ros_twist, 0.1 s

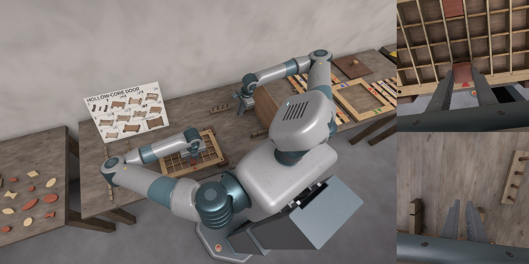R 463 -299 942, 0 0 -100, 97 -26 0, 14. L 372 121 907, 0 0 -100, -26 -97 0, 37. Base. Camera 15 349 1904, 42 -31 -85, -57 -82 2

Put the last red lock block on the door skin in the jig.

right_twist: {linear: {x: 0.000, y: 0.000, z: 0.000}, angular: {x: 0.00, y: 0.00, z: 0.00}}
right_gripper: {position: 0.014}
left_twist: {linear: {x: -0.003, y: 0.002, z: -0.042}, angular: {x: 0.00, y: 0.00, z: 0.00}}
left_gripper: {position: 0.027}
cmd_vel: {linear: {x: 0.000, y: 0.000}, angular: {z: 0.00}}
